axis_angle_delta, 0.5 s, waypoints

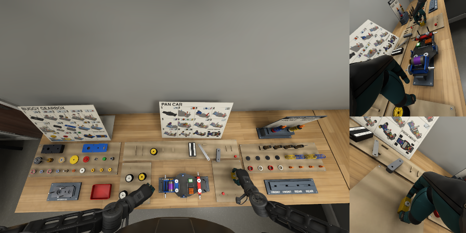R 155 -372 24, -1 0 -100, 100 -4 -1, 19, tips 15 22 124, 16 68 125, 7 43 69, -10 40 61. L 80 145 111, 0 1 -100, -58 81 1, 17, tips 15 -24 124, 15 -70 125, 6 -43 74, -10 -40 66. Base. Head 0 69. Camera 216 0 887, 36 0 -93, 0 -100 0

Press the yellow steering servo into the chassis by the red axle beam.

right position: -0.2 1.0 3.0; gripper: 0.4; thumb: 0.1 1.2 -0.2; index: 0.1 -1.1 -0.3; middle: 0.0 0.1 -0.5; ring: 0.0 0.1 -0.3
left rotation: 0.61 0.11 0.79 0.1; gripper: 1.8; thumb: 0.0 0.0 0.0; index: 0.0 0.1 0.0; middle: 0.0 0.0 0.0; ring: 0.0 -0.1 -0.1
head: -0.1 0.0
